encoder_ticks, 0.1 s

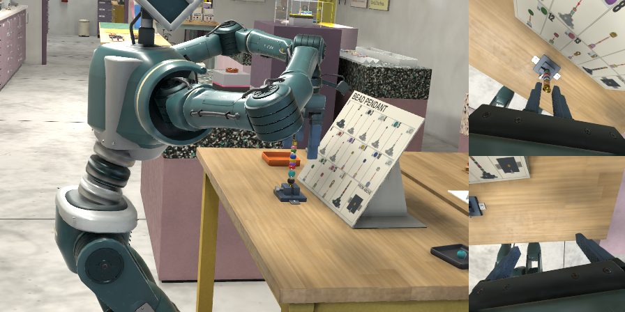R joints 116 78 -89 131 -68 107 -123, 297 -301 1054, 0 -1 -100, 0 -100 1, 110. L joints 110 11 -97 90 -71 87 -88, 424 -23 1019, 0 0 -100, 26 -97 0, 22. Torso joints 359. Base. Camera -395 -1645 1383, 36 90 -23, 93 -36 6
3369,2935,1038,3543,1279,3260,645,110,3295,2168,945,3070,1244,3037,1052,22,359,0,0,2048

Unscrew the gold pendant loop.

3372,2934,1041,3540,1283,3264,645,110,3279,2168,968,3067,1229,3057,730,22,357,0,0,2048
